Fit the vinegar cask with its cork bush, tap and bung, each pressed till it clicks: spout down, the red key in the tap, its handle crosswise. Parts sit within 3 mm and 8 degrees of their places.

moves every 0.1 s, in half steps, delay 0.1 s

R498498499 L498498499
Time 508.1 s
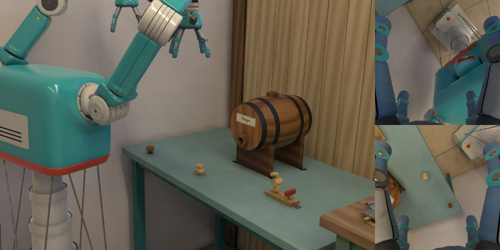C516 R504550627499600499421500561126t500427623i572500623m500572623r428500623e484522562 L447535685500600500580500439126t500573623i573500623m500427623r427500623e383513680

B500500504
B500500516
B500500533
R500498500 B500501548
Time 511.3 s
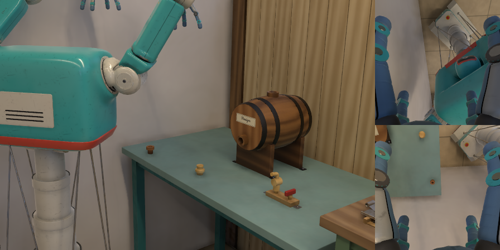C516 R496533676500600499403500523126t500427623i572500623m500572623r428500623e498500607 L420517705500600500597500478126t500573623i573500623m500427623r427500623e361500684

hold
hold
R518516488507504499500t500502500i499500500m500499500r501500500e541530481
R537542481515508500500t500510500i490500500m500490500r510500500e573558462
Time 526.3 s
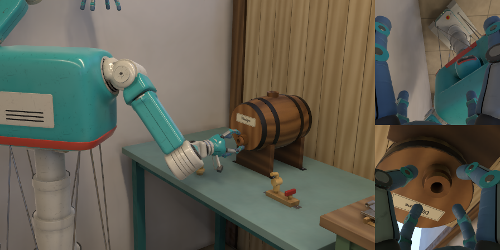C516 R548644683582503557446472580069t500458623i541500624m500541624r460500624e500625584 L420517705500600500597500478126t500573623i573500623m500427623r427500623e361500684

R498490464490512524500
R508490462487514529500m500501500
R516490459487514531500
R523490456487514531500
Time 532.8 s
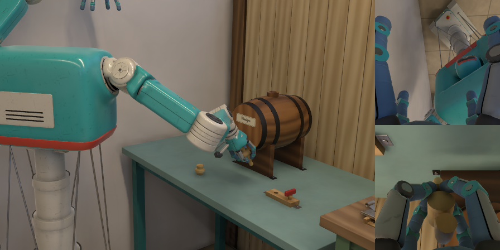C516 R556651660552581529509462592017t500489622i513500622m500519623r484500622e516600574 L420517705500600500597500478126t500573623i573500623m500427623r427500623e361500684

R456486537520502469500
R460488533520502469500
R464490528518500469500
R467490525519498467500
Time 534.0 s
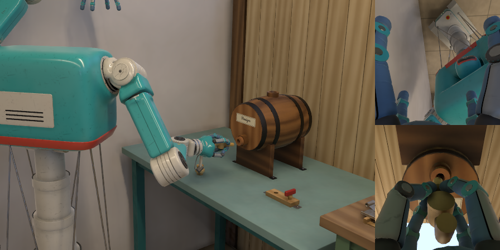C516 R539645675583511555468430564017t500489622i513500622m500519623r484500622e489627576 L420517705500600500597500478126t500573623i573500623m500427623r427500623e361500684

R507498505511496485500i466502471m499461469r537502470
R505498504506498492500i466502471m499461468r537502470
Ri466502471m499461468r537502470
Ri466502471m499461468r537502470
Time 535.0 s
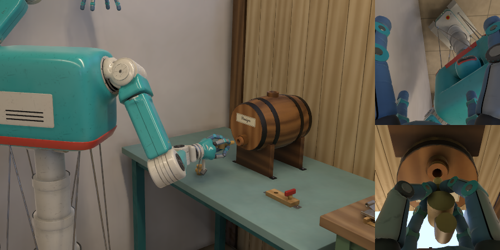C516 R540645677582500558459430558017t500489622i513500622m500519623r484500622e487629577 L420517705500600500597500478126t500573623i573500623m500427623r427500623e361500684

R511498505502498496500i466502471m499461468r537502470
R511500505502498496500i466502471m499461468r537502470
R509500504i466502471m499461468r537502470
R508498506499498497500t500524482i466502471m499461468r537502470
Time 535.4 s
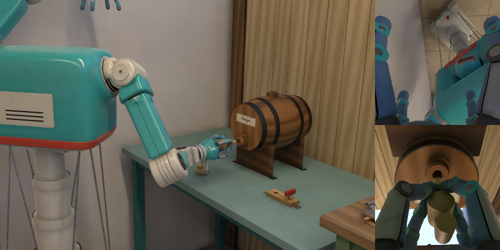C516 R542645678581496559456430556017t500489622i513500622m500519623r484500622e489629578 L420517705500600500597500478126t500573623i573500623m500427623r427500623e361500684

R508498506i466503471m499461468r537502470
R508498506501500498500i466503471m499461468r537503470
R508498506i466503471m499461468r537503470
R509498504i466503471m499461468r537503470
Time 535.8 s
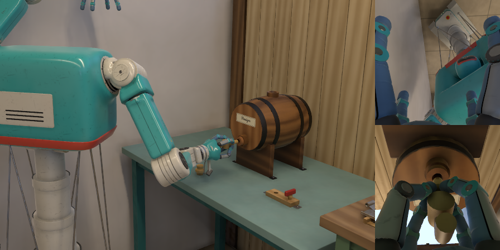C516 R544645679580495560454431556017t500489622i513500622m500519623r484500622e490629579 L420517705500600500597500478126t500573623i573500623m500427623r427500623e361500684

R509498504t499524483i466503471m499461468r537503470
R508496506i466503471m499460468r537503470
R510496507i466503471m499460467r537503470
R510496507i466503471m499460467r537503470
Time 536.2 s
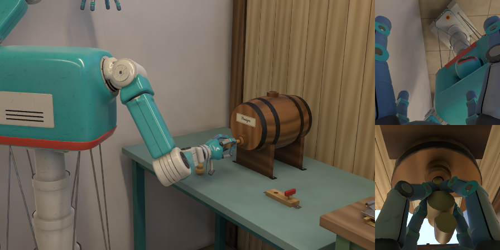C516 R546645680580495560454431556017t500489622i513500622m500519623r484500622e491629581 L420517705500600500597500478126t500573623i573500623m500427623r427500623e361500684

R510496507i466503471m499460467r537503470
R508496506i466503471m499460467r537503470
R508496506i466503471m499460467r537503470
R510496507i466503471m499460467r537503470
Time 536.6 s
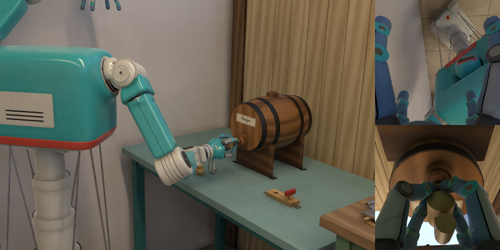C516 R548645682580495560454431556017t500489622i513500622m500519623r484500622e492629582 L420517705500600500597500478126t500573623i573500623m500427623r427500623e361500684

R510496507t499527479i463503466m499457461r540503464
R508496506t499530476i460502460m499455455r543502458
R509496504t499532472i458502454m499454449r544502452
R510496507i458502454m499454449r544502452
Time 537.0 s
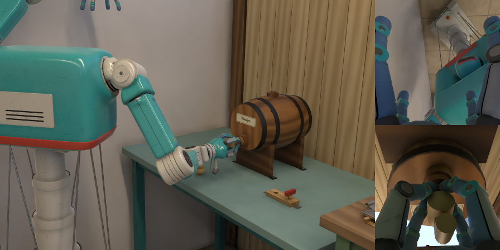C516 R550645683580495560454431556017t500489622i513500622m500519623r484500622e493629584 L420517705500600500597500478126t500573623i573500623m500427623r427500623e361500684

R514496508i459502454m499454449r544502452
R517496512i459502454m499454451r544502452
R519494512t500533469m500454454r544500453
R522494514
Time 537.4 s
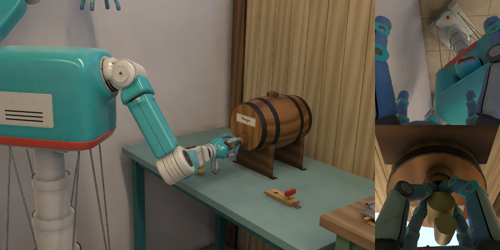C516 R551645684580495560454431556016t500490622i513500621m500519622r484500622e494629584 L419517705500600500597500478126t500573623i573500623m500427623r427500623e361500684

R527494518
R531494520
R503500503500500500500
hold
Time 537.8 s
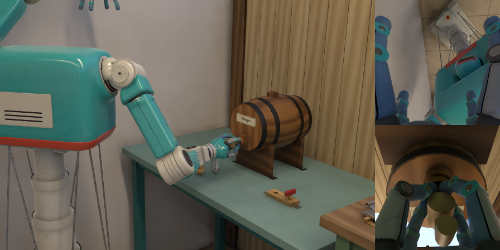C516 R551645684580495560454431556016t500490621i513500621m500519622r484500622e494629585 L419517704500600501597500478126t500573623i573500623m500427623r427500623e361500684

hold
hold
R505500504
hold
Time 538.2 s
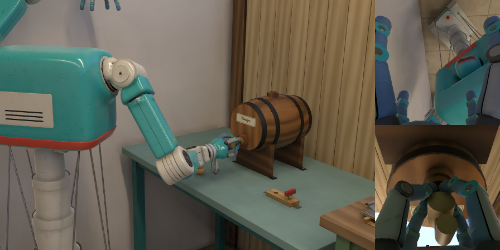C516 R551645684580495560454431556016t500490621i513500621m500519622r484500622e493630584 L419517705500600500597500478126t500573623i573500623m500427623r427500623e361500684

R503500503
R498500499
R494500498
hold
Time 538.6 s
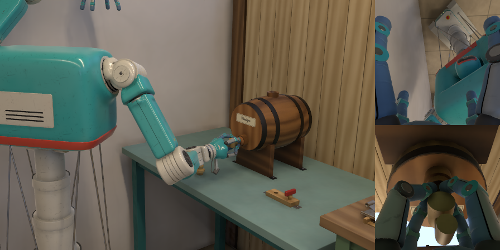C516 R551645684580495560454431556016t500490621i513500621m500519622r484500622e493629584 L420517705500600500597500478126t500573623i573500623m500427623r427500623e361500684

hold
R494500498t500530473i460500459m500456459r542500459
R493502497t500516490i478500486m500475486r524500486
Rt500499500i500500501m500500501r501500500
Rt500498500i501500500m500501500r499500500
Rt500498500i502500500m500502500r498500500
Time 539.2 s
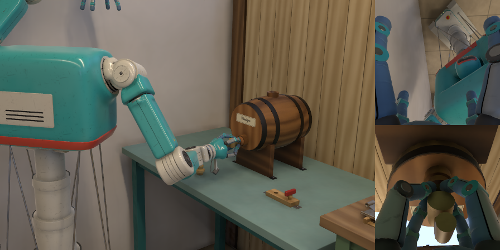C516 R550645683580495560454431556020t500488622i514500623m500521624r482500623e493630584 L420517705500600500597500478126t500573623i573500623m500427623r427500623e361500684

R497500497t500497499i503500499m500503499r498500499
Rt500488500i510500500m500509499r492500499
Rt500479501i519500501m500519499r481500499
Rt500480501i519500501m500517500r481500500
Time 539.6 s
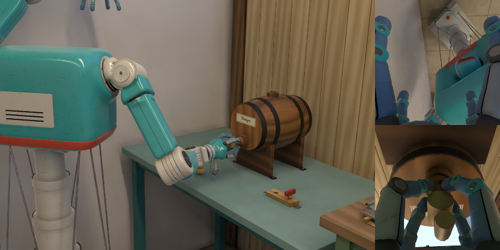C516 R550646683580495560454431556032t500481622i519500622m500526623r477500623e493630583 L420517705500600500597500478126t500573623i573500623m500427623r427500623e361500684

Rt500487501m500509500r488500500
Ri508500500m500501500r496500500
R496498498i503500500m500497500r501500500
R480496487
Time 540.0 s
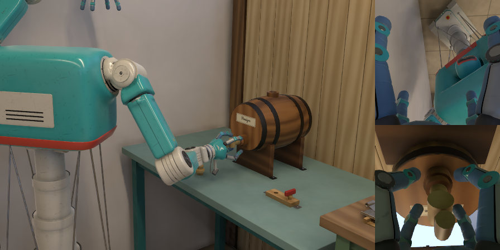C516 R550646683580495560454431556061t500464623i535500623m500538623r463500623e493630583 L420517705500600500597500478126t500573623i573500623m500427623r427500623e361500684

R462496473
R454496465
R453498467
R456496470495500502500
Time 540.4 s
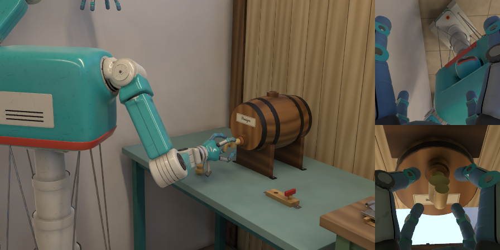C516 R541646677580496560454431556059t500464623i536500623m500536623r464500623e488629578 L420517705500600500597500478126t500573623i573500623m500427623r427500623e361500684

R464492473489500506500e490484467
R478484480479498508500
R490478487471496512500
R499476493468496514500
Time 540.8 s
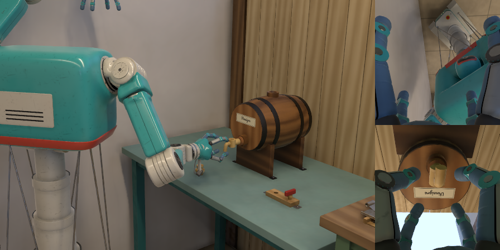C516 R535644672579507561457436564059t500464623i536500623m500536623r464500623e486626571 L420517705500600500597500478126t500573623i573500623m500427623r427500623e361500684

R503476493466496514500
R507478490466494514500
R509480489466494514500e572438499
R512480488466494514500
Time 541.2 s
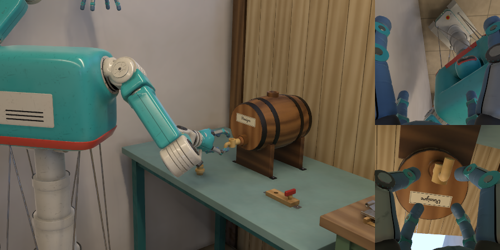C516 R535640670575532558461450577059t500464623i536500623m500536623r464500623e497616568 L420517705500600500597500478126t500573623i573500623m500427623r427500623e361500684

R517482486467492512500
R521482483467490512500
R521484481467490512500
R525486478467490512500
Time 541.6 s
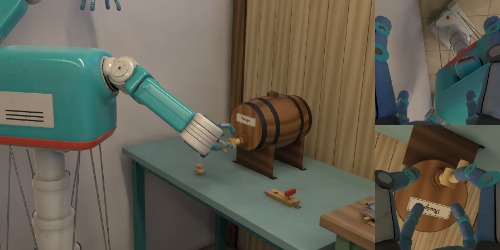C516 R539637667567553552459468585059t500464623i536500623m500536623r464500623e512599569 L420517705500600500597500478126t500573623i573500623m500427623r427500623e361500684

R528488475467490512500
R532490472467488512500
R534492471467486512500
R539494469468486513500e513424501
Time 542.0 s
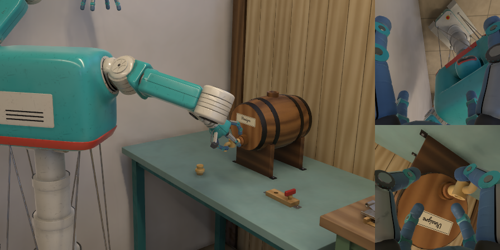C516 R545635661557571541453487587059t500464623i536500623m500536623r464500623e521579570 L420517705500600500597500478126t500573623i573500623m500427623r427500623e361500684

R541496465469486511500e502458496
R545500461469482511500e496480489
R549504458471480512500e494494489
R549506456471480512500e496500489
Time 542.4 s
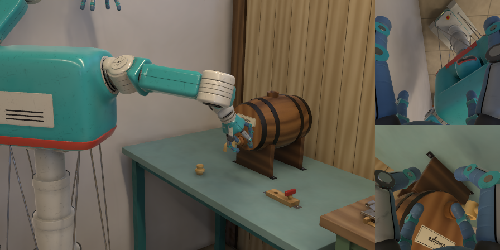C516 R555636653546584530442503582059t500464623i536500623m500536623r464500623e522567569 L420517705500600500597500478126t500573623i573500623m500427623r427500623e361500684

R550508454473478512500e497510497
R553512453476476511500e497518497
R554514451476474511500e499526502
R554516449477472514500e503524508
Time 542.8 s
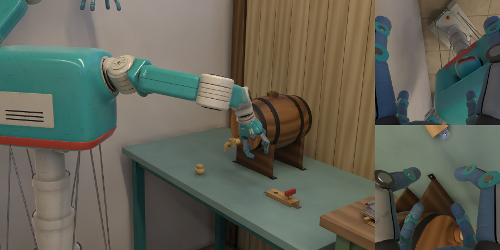C516 R566638643533593519429511569059t500464623i536500623m500536623r464500623e521569568 L420517705500600500597500478126t500573623i573500623m500427623r427500623e361500684

R554520451478472515500e510510517
R551522452481472514500
R551522452483470514500
R550524454484468513500
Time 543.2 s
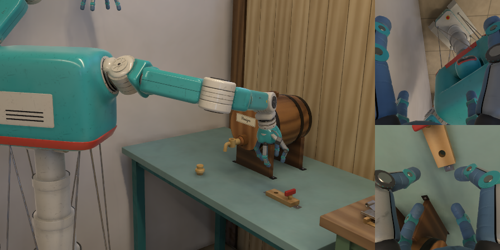C516 R577643631518598510414511551059t500464623i536500623m500536623r464500623e523572571 L420517705500600500597500478126t500573623i573500623m500427623r427500623e361500684

R550526454486468513500
R547528457487468514500
R540528463488470512500
R527524472491476511500
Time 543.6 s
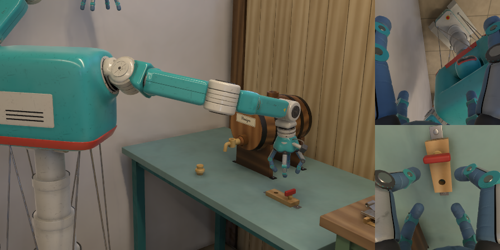C516 R588649622505600503404504528059t500464623i536500623m500536623r464500623e527575580 L420517705500600500597500478126t500573623i573500623m500427623r427500623e361500684

R516518483494482508500
R508510492
hold
hold
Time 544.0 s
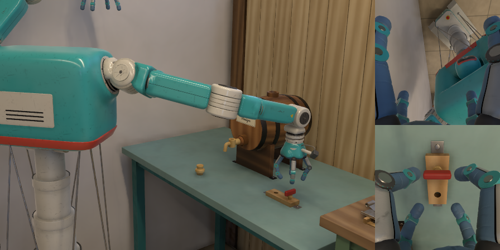C516 R591653619499600500402499517059t500464623i536500623m500536623r464500623e529580587 L420517705500600500597500478126t500573623i573500623m500427623r427500623e361500684

R498512499t500504500i496500500m500496500r504500500
R498526499t500505500m500495500
R499534502t500505500i495500500r504500500
R499538502t500505500i496500500m500495500r504500500
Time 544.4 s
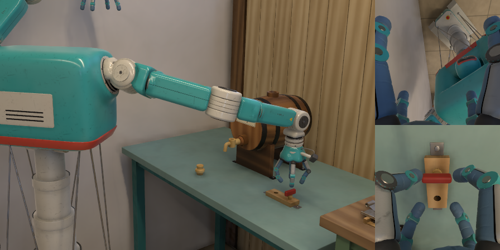C516 R591657619500600500402500518052t500468623i533500623m500533623r467500623e529582587 L420517705500600500597500478126t500573623i573500623m500427623r427500623e361500684

R498534499t500505500i496500500m500495500r504500500
R498530499t500505500i496500500r504500500
R500520500t500505500i496500500m500495500r504500500
R500512500t500505500i496500500m500495500r504500500
